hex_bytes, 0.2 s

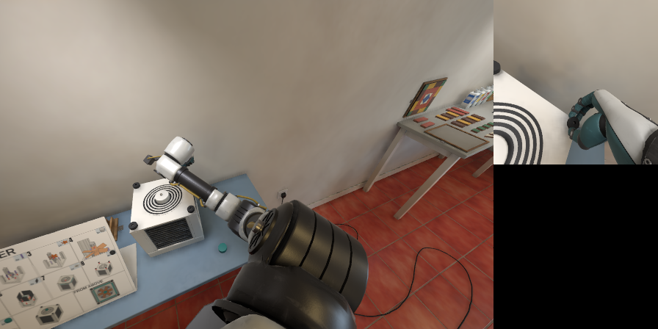R -267 571 574, -1 100 0, -36 0 93, 15, tips 12 31 124, 24 60 125, 6 63 125, -10 43 56, -22 42 51. Base. Head -64 42. Camera 795, 0 67 74, 100 0 0

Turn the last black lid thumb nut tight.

7FA7F48027FB8059FEFE68128087F6800800800800800800800800800800800800800800800800800
